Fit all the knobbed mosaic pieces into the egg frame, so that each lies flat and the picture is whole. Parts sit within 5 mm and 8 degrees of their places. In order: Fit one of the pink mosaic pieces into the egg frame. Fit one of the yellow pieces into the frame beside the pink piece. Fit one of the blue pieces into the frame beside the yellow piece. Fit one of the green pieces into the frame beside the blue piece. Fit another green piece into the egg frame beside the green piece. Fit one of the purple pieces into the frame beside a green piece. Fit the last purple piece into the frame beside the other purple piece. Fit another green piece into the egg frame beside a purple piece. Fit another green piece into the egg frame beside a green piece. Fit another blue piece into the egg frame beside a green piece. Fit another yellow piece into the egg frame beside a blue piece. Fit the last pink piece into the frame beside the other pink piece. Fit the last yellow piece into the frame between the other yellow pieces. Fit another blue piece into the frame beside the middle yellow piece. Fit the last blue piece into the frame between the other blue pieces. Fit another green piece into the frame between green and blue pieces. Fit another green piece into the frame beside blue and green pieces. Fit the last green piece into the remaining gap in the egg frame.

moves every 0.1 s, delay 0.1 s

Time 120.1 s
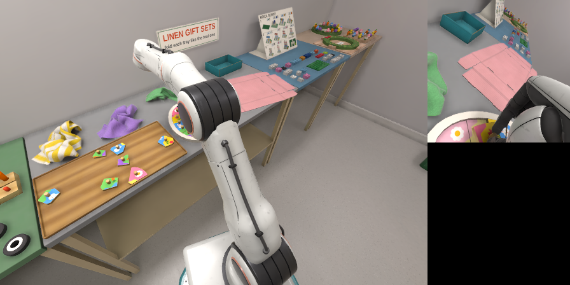C547 R470626435504600503585495552000t522553676i523582678m509564589r486560580l469560572e497557324

R510513514500513499500
R505516507500506499500
R502514502500502499500
R502510500
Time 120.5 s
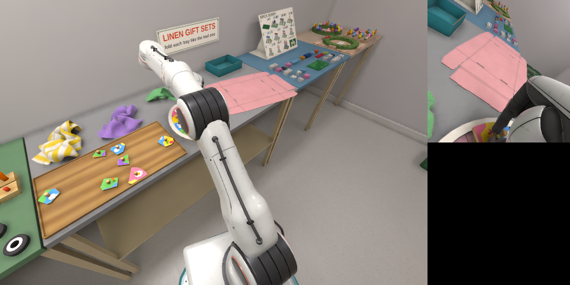C547 R473632440506600502591494540000t522553676i523582678m509564589r486560580l469560572e494565331

R501506500
hold
hold
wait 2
R500499498500499500500
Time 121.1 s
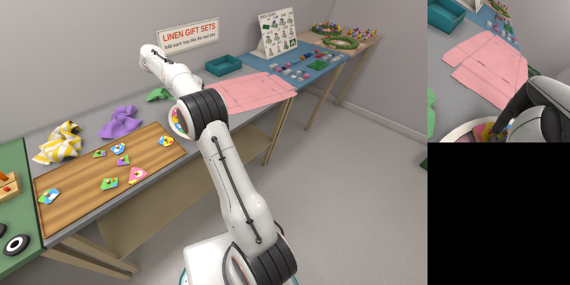C547 R473634440506600502591494540000t522553676i523582678m509564589r486560580l469560572e494565331

R500499498500498500500
R500499498500497500500
R500500499
R500502499
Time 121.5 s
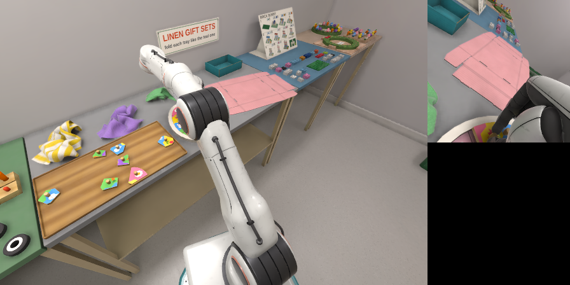C547 R473634439506600502590494543000t522553676i523582678m509564589r486560580l469560572e494564330

R501504499
R502504500t501508498i502491497r500501499
R502503500
R502502500
